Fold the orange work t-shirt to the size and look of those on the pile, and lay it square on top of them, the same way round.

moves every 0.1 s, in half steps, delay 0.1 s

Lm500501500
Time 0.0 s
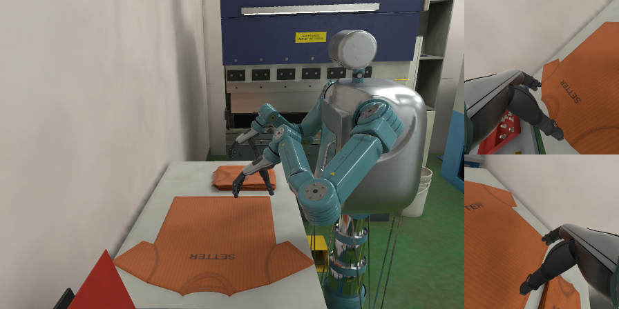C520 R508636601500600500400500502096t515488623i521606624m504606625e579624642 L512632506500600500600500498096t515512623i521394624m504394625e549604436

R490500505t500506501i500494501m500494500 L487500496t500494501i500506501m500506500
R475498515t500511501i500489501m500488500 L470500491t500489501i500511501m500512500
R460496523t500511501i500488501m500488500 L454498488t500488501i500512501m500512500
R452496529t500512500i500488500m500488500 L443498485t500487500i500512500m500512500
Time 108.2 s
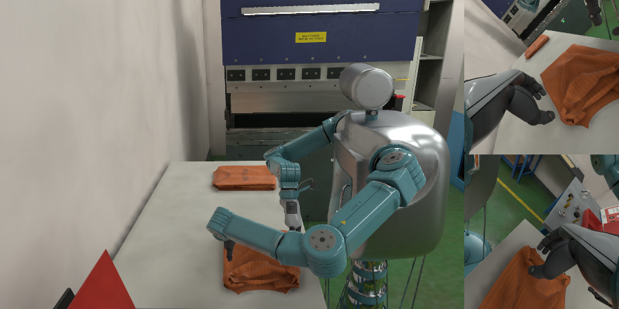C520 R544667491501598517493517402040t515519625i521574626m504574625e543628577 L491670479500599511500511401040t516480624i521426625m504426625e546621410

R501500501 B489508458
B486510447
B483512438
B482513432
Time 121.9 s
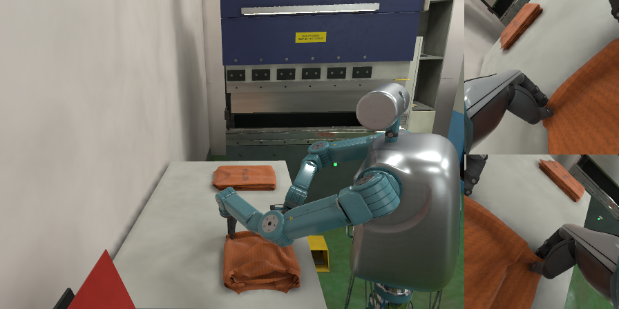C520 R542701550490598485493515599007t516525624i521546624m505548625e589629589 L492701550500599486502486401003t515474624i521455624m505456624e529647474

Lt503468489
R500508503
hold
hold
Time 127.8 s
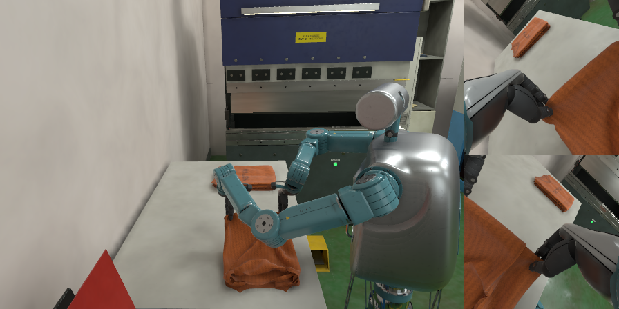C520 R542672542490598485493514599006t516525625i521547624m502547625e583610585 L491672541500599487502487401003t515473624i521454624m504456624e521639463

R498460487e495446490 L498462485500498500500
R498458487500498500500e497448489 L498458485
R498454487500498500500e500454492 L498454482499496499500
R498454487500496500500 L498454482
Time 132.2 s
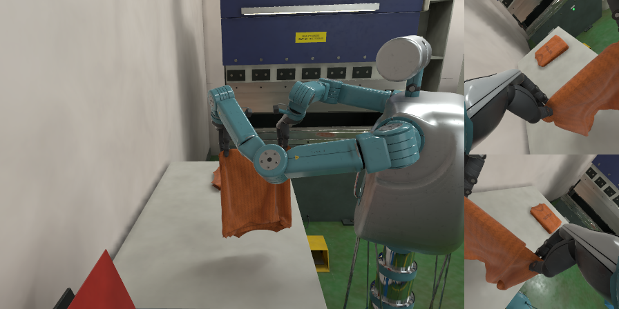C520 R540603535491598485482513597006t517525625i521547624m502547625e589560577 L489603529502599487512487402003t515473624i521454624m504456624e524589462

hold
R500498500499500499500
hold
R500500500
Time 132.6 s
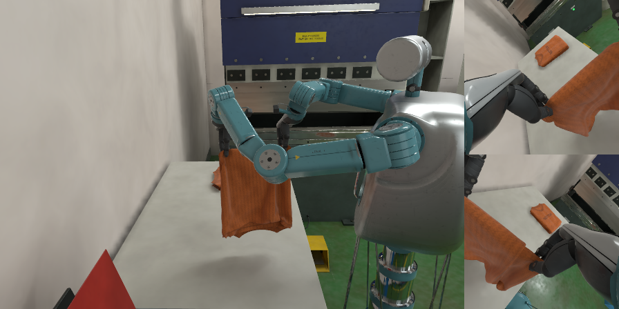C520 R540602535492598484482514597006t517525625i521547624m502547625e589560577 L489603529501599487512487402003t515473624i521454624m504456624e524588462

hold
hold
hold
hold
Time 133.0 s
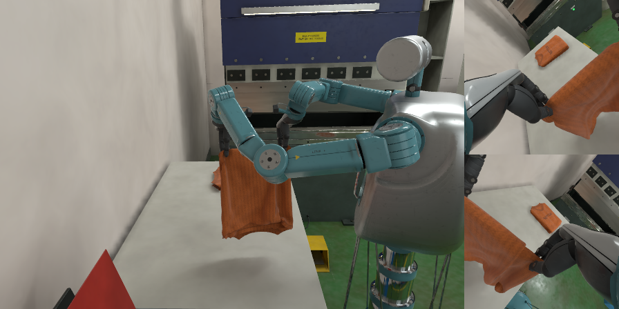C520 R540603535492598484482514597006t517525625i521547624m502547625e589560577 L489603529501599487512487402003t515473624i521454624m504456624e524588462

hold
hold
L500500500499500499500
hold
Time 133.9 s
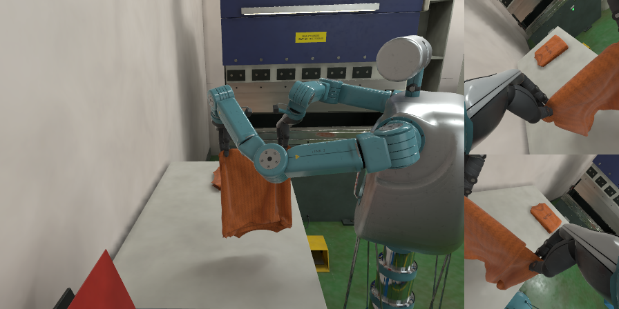C520 R540603535492598484482514597006t517525625i521547624m502547625e589560577 L489603529502599486512486402003t515473624i521454624m504456624e524588462

hold
hold
hold
hold
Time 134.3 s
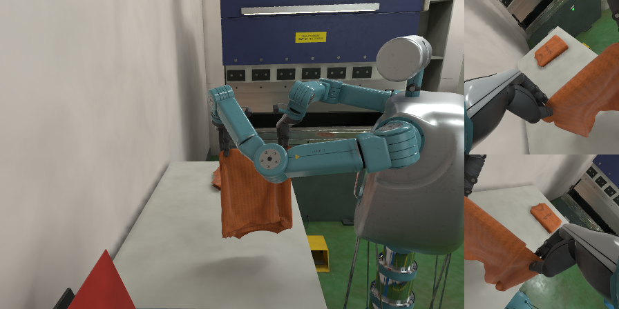C520 R540603535492598484482514597006t517525625i521547624m502547625e589560577 L489603529502599486512486402003t515473624i521454624m504456624e524588462

hold
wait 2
R499498507501496499500 L499498501501496501500
R496498516504494498500e507486510 L496498504501494501500
R494498521506492500500e510478512 L495498506504492501500
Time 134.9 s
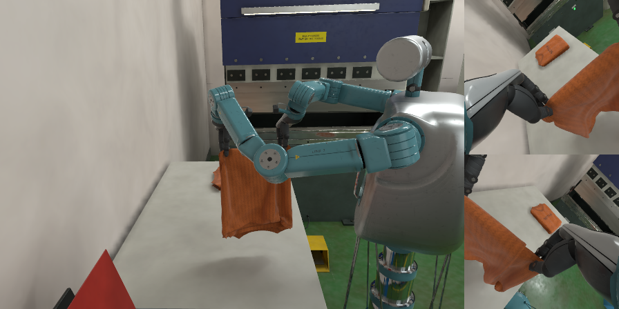C520 R539603537493599485480513597006t517525625i521547624m502547625e590559578 L489602529502599487514487402003t515473624i521454624m504456624e524588462

R492496523506492500500e512478514 L496498507504490501500
R491496524506490500500e512472511 L496498507506490500500
R490498526506490500500e515466511 L496498507507490501500
R491498527507490501500e518466513 L495498509507488501500
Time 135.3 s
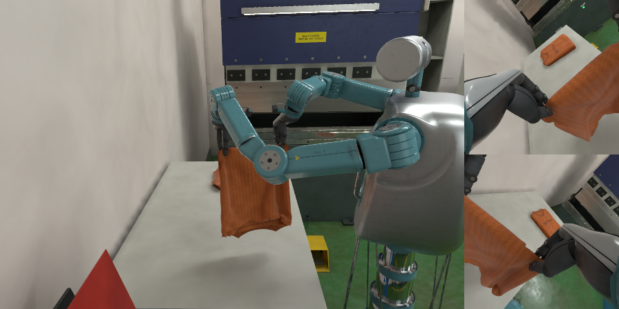C520 R537602542494599489474509596006t517526625i521547624m502547625e592553580 L488602531502600492522492403002t515472624i521454624m504456624e524590462

R491498530507488501500e516470512 L495500509507488501500
R489496533507488501500e515478514 L496496510507488504500
R489498533507486501500t501535487 L496498510507486504500
R489496533509486502500 L496498510509484502500
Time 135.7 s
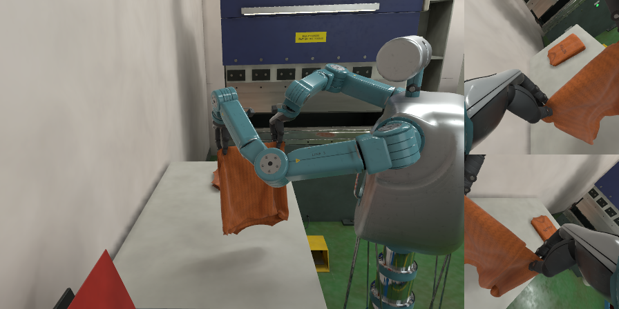C520 R535602549494600494465503593006t518526625i521547624m502547625e595548583 L487602534500600497531497405002t515472624i521454624m504455624e524592461

R489498536509486502500 L496498510509486502500
R487498537509486502500m503490495 L496498510509486502500
R487498537510486501500 L498498511509484502500
R487498537509486502500 L499498513507484504500
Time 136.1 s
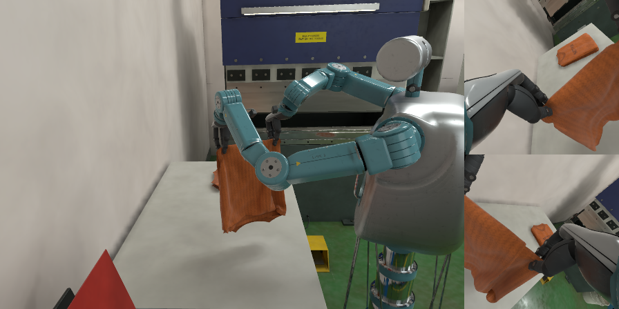C520 R532601557493600500455497589006t519526625i521547625m502547625e598548587 L486601536499600503542504409002t514472624i521454624m504455624e525594461

R487498537510486504500m503490494 L499498513509484505500
R487498537510484504500 L502500513509484505500
R487498537509484502500 L502500513507484504500
R487498540509486502500 L502498515507484504500
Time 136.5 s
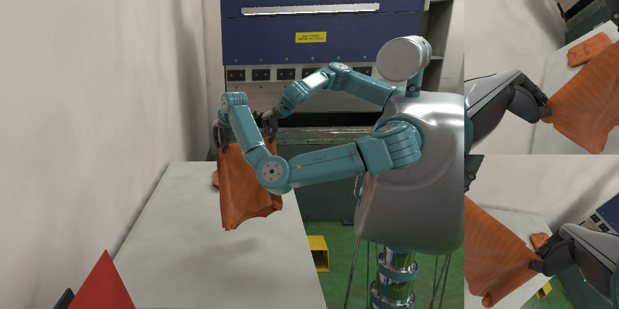C520 R529601566491599506445490583006t519526625i521547625m503546625e601548592 L486601539494599509552511415002t514472624i521454624m504455625e526597461

R486500539509486505500 L502498515509484505500
R487500537509484505500 L503500514509484505500
R487498537509484505500 L503500514509484505500
R487498537509486505500 L505498515507484507500
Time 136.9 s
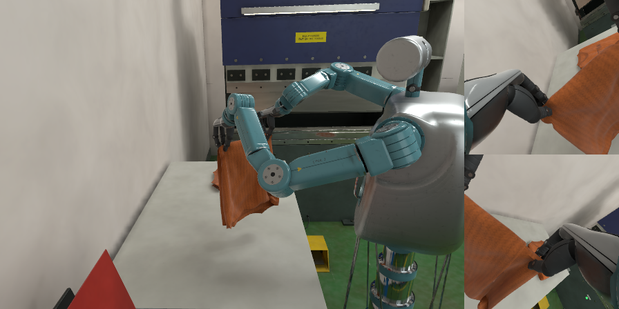C520 R526601574486598511437483576005t520527625i521547625m503546625e605549597 L486601543489598514561518423002t514472624i521454624m504455625e527600462

R487500537509486505500 L505500515507484507500
R487500534509486505500t499534487 L506500514506484505500
R487500532507486507500 L506500514506484505500
R489498533507486507500 L506498514506486508500
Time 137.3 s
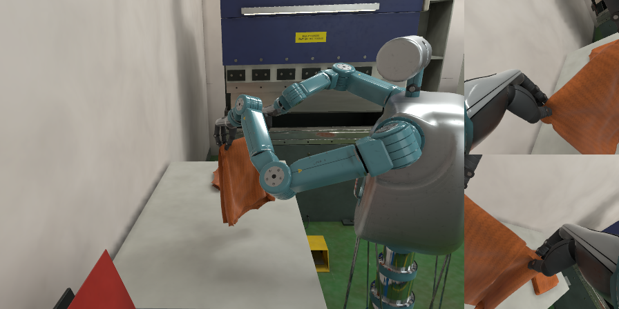C520 R523601582481597515430476567005t521527625i521548625m503546625e608550601 L487601546483597517569524432002t513472624i521454624m504455625e529602464

R489498533506486505500 L506500514505486507500
R488500530506488505500 L506500514506486505500
R488500530506490505500 L506500514506486505500
R490500526506488505500 L506500514505488507500
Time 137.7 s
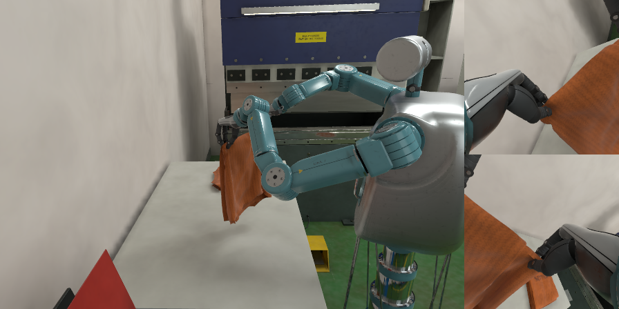C520 R520601589476595518425470560005t521527625i521548625m503546625e612552605 L488601549476595519574530440002t513472624i521454624m504454625e530604466

R491500524506488505500 L506500514503488506500
R492500523506490505500 L508500512504490504500
R492498523504492504500 L506498511504490504500
R491500519504492504500 L505498510503490506500
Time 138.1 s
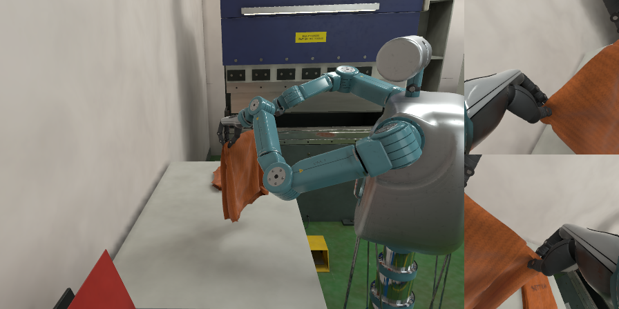C520 R518601594471594520422465552005t522527625i521548625m503546625e615554607 L489601552471594520578535448002t513472624i521454624m504454625e532605469

R494500516504494504500 L506500508502492504500
R498500511
R499498504499498501500
L499498499501500501500
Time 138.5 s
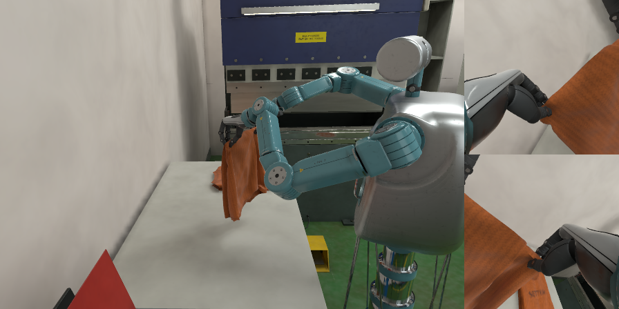C520 R517601596469593520421463550005t522527625i521548625m503546625e616555608 L490601553469593519579537451002t513471624i521454624m504454625e532605471

R501500499500500500500
R501500499 L500500500
hold
hold
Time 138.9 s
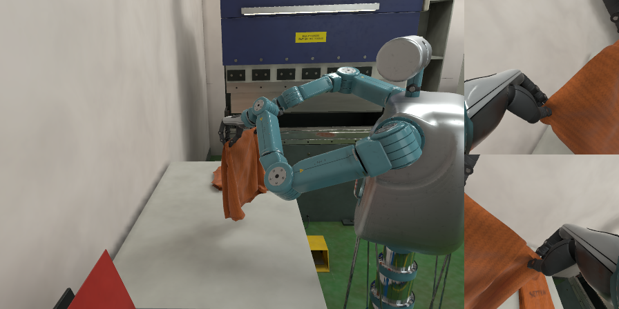C520 R517601596469593520421463550005t522527625i521548625m503546625e616555608 L490601553468593520579537451002t513471624i521454624m504454625e533605471

hold
hold
hold
hold
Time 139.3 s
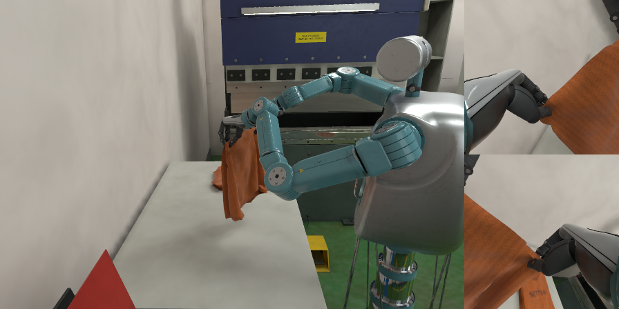C520 R517601596469593520421463550005t522527625i521548625m503546625e616555608 L490601553468593520579537451002t513471624i521454624m504454625e533605471

hold
hold
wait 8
B500499501
B501495502
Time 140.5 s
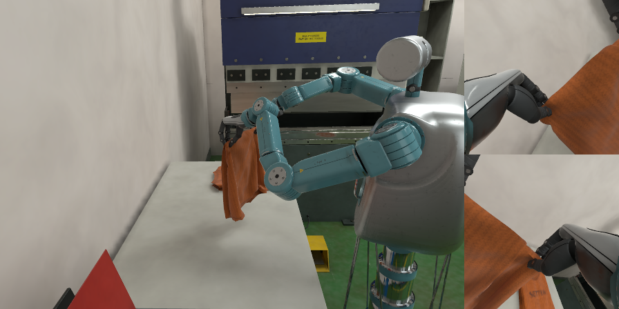C520 R517601596469593520421463549005t522527625i521548625m503546625e616555608 L490601553468593520579537451002t513471624i521454624m504454625e533605471

B503489504
B504483507
B505477510
B507471512
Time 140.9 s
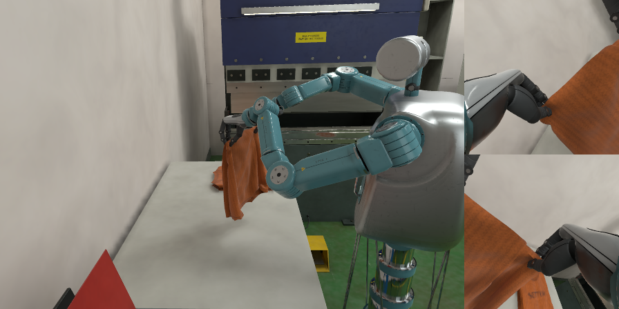C520 R517601600469593519420463548005t522527625i521548625m503545625e616555615 L491601557468593519580537452002t513471624i521454624m504454625e535605475

B508465514
B509460517
B510456519
B512452520
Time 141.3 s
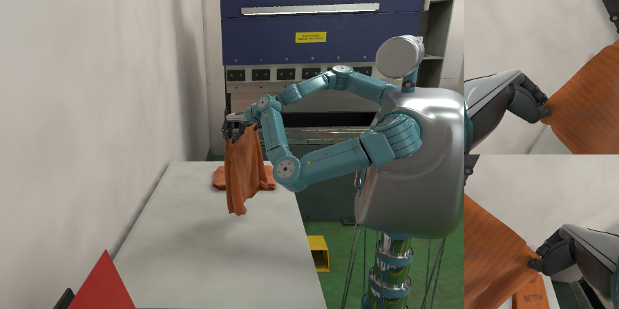C520 R517601613468593517418463543004t522527625i521548625m503545625e615555631 L493601568467593518582537457002t513471624i521454624m504454625e542605487

B513448522
B513444524
B514440525
B515437526
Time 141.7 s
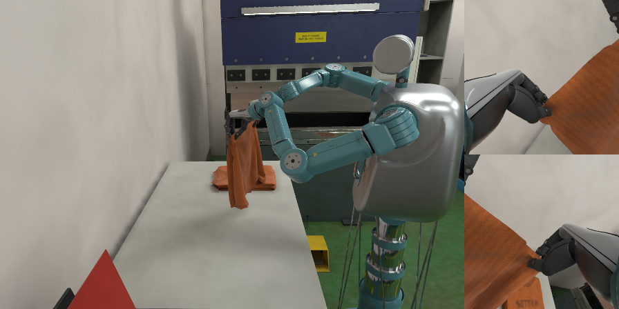C520 R516601627467593515415463538004t523528625i521548625m503545625e612555653 L496601580466593515585537463002t513471624i521454624m504454625e550605505

B516435527
B516433528
B517432529
B517431529
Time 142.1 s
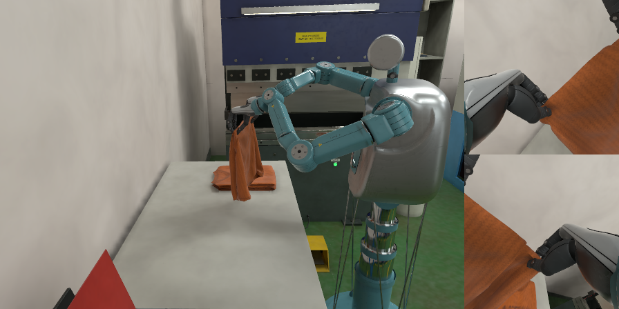C520 R513601648465593512412463529004t523528625i521548625m503545625e607555680 L497601600464593512588538471002t512471624i521454624m504454625e558605527

B517431529
B517431529
B517431529
B516432528
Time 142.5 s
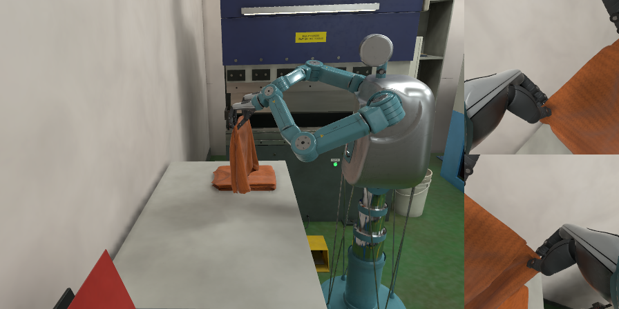C520 R509601664464593509410463522004t523528625i521548625m503544624e599555708 L497601615464593509590537478002t512471624i521454624m504454625e564605550

B516434528
B516437527
R499500499 B515440526
B514443524
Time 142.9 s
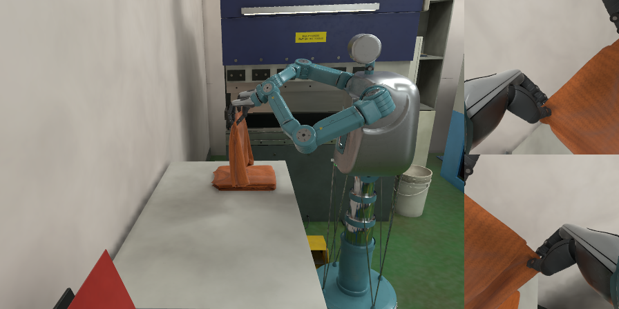C520 R503601681464593506408463514003t524528625i521548625m504544624e589555732 L495601631463593506592537486002t512471624i521454624m504454625e567605572

B513446522
B511450521
B510454519
B510459517
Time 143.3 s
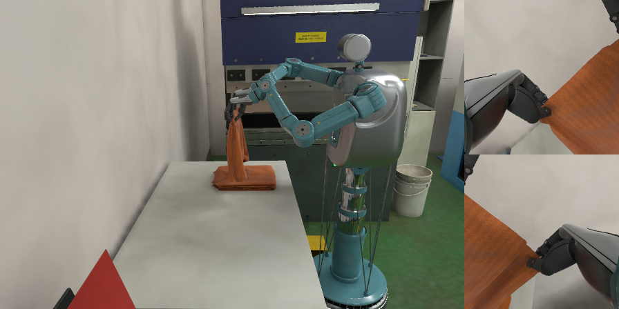C520 R498601695463593503407463508003t524528625i521548625m504544624e581555751 L494601644463593503592537492002t512471624i521455624m504454625e569605590

B509464515
B507470513
B505476510
B504481508
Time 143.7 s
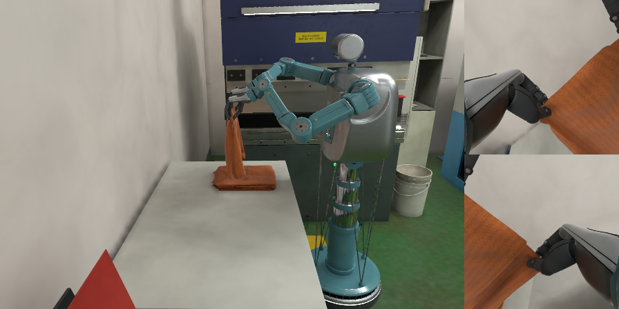C520 R494601703463593502407463505003t524528625i521548625m504544624e574555762 L492601652463593502593537496002t512471624i521455624m504454625e569605601

B503487506
B502493503
hold
hold
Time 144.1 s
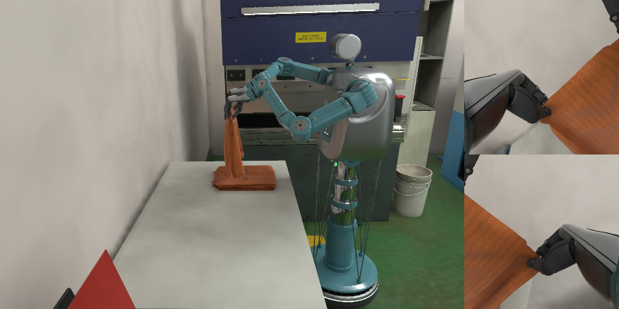C520 R493601705463593502407463503003t524528625i521548625m504544624e573555765 L491601654463593501593537497002t512471624i521455624m504454625e569605604

hold
hold
hold
hold
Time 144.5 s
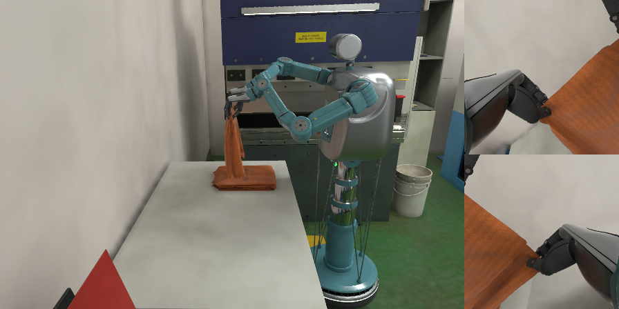C520 R493601705463593502407463504003t524528625i521548625m504544624e573555765 L491601654463593502593537497002t512471624i521455624m504454625e569605604

hold
hold
hold
hold
